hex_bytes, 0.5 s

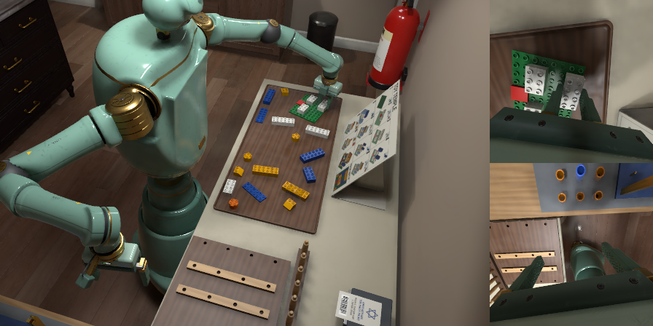R -273 865 457, 0 100 0, -99 0 11, 110. L 376 1056 1400, 1 100 1, 82 0 -58, 31. Base. Camera 1091, 2 72 70, 100 -2 0

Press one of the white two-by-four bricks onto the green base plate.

8008008008008008000007FF803864800800800FF6800800800
